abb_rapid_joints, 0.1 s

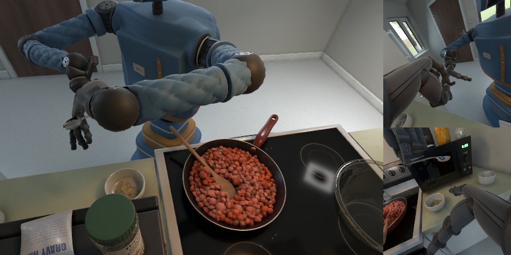R joints 85 28 -77 120 -135 53 -71, 475 95 113, -13 78 -62, 99 16 0, 96, tips 22 -30 114, 31 124 114, 6 132 118, -22 144 97. L joints 129 37 -115 70 -10 88 114, 500 166 241, -31 -24 -92, 13 95 -29, 0, tips 17 -35 107, 24 -52 109, 6 -44 69, -13 -41 62. Torso joints 296. Camera 772 538 644, -61 -31 -73, -52 85 8
T_ROB_R: MoveAbsJ [85.1,27.7,-77.0,119.6,-134.8,52.8,-71.1], vmax, fine, tool0;
T_ROB_R: g_MoveTo 96.0;
T_ROB_R: Set_thumb [22.1,-30.3,113.8];
T_ROB_R: Set_index [31.0,124.0,114.2];
T_ROB_R: Set_middle [5.6,131.8,117.5];
T_ROB_R: Set_ring [-21.8,143.9,96.9];
T_ROB_L: MoveAbsJ [129.1,37.0,-115.3,69.9,-9.5,88.1,114.1], vmax, fine, tool0;
T_ROB_L: g_MoveTo 0.0;
T_ROB_L: Set_thumb [17.3,-35.1,107.1];
T_ROB_L: Set_index [24.4,-52.4,108.8];
T_ROB_L: Set_middle [5.6,-43.7,69.3];
T_ROB_L: Set_ring [-13.3,-41.4,61.6];
Set_torso [295.6];

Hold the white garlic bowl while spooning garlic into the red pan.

T_ROB_R: MoveAbsJ [85.4,24.9,-77.4,115.4,-134.6,51.7,-72.2], vmax, fine, tool0;
T_ROB_R: Set_thumb [22.0,-31.6,113.2];
T_ROB_R: Set_index [30.9,127.0,111.8];
T_ROB_R: Set_middle [5.6,131.5,117.4];
T_ROB_R: Set_ring [-21.6,144.0,96.7];
T_ROB_L: MoveAbsJ [129.3,45.0,-114.9,75.3,-5.3,89.0,117.9], vmax, fine, tool0;
T_ROB_L: Set_thumb [18.1,-37.2,105.5];
T_ROB_L: Set_index [24.5,-49.0,106.7];
T_ROB_L: Set_ring [-13.2,-41.4,61.5];
